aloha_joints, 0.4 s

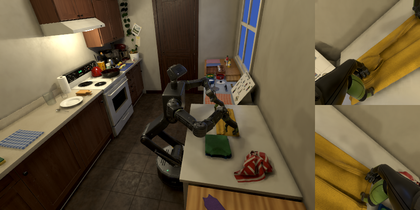R joints 83 48 -87 110 57 -77 67, 506 -178 848, -11 1 -99, 99 -3 -11, 36, tips 15 21 124, 21 72 125, 4 72 125, -12 73 122, -27 75 109. L joints 81 43 -86 127 49 -88 84, 432 120 853, -4 0 -100, -100 -1 4, 36, tips 15 -21 124, 21 -73 125, 4 -73 125, -13 -73 122, -28 -75 109. Torso joints 324. Base. Camera 298 -1379 1795, -27 83 -49, 96 25 -11
[1.419, 0.759, -1.509, 2.222, 0.857, -1.541, 1.465, 0.38, 0.015, -0.021, 0.124, 0.021, -0.073, 0.125, 0.004, -0.073, 0.125, -0.013, -0.073, 0.122, -0.028, -0.075, 0.109, 1.455, 0.834, -1.512, 1.918, 1.003, -1.338, 1.168, 0.38, 0.015, 0.021, 0.124, 0.021, 0.072, 0.125, 0.004, 0.072, 0.125, -0.012, 0.073, 0.122, -0.027, 0.075, 0.109, 0.324, 0.000, 0.000, 0.000]

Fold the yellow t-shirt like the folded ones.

[1.418, 0.766, -1.491, 2.252, 0.932, -1.569, 1.470, 0.38, 0.015, -0.021, 0.124, 0.021, -0.073, 0.125, 0.004, -0.073, 0.125, -0.013, -0.073, 0.122, -0.028, -0.075, 0.109, 1.460, 0.838, -1.504, 1.930, 1.063, -1.375, 1.157, 0.38, 0.015, 0.021, 0.124, 0.021, 0.072, 0.125, 0.004, 0.072, 0.125, -0.012, 0.073, 0.121, -0.027, 0.076, 0.109, 0.324, 0.000, 0.000, 0.000]
